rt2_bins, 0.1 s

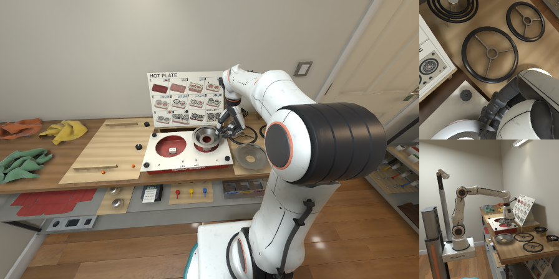R 559 48 121, -9 57 -82, 13 -81 -57, 0, tips 21 54 175, 33 74 177, 8 77 177, -14 61 80, -31 60 72. Base. Head -5 45. Camera 22 149 621, 70 -6 -71, -9 -100 0

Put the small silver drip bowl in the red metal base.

0 128 128 122 128 128 128 255 128 128 128 128 128 128 128 128 128 128 128 128 128 128 128 128 128 128 128 128
